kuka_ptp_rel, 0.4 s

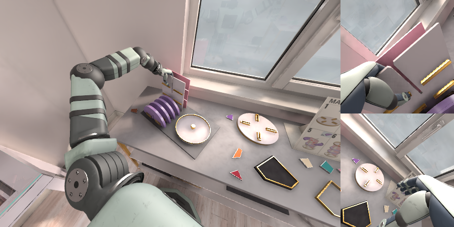R joints 162 44 57 104 77 -22 -34, 464 -248 387, 0 0 -100, 100 0 0, 81, tips 13 -10 103, 18 89 104, 3 90 105, -11 90 102. L joints 124 56 49 71 40 -24 -67, 612 387 195, 3 -22 -98, -99 15 -6, 16, tips 13 -25 104, 18 -53 105, 3 -54 106, -10 -54 102. Torso joints 672. Base. Head 34 50. Camera 117 44 621, 53 36 -77, 56 -83 0

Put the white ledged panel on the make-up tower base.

L: PTP_REL {A1 0.04, A2 0.03, A3 0.00, A4 0.05, A5 0.02, A6 0.03, A7 0.00}
L: GRIP(0.0)
L: SET_thumb({thumb_x 0.9, thumb_y -14.4, thumb_z -2.9})
L: SET_index({index_x 0.0, index_y 8.5, index_z -2.1})
L: SET_middle({middle_x 0.0, middle_y 2.2, middle_z -0.1})
L: SET_ring({ring_x 0.0, ring_y 0.9, ring_z 0.0})
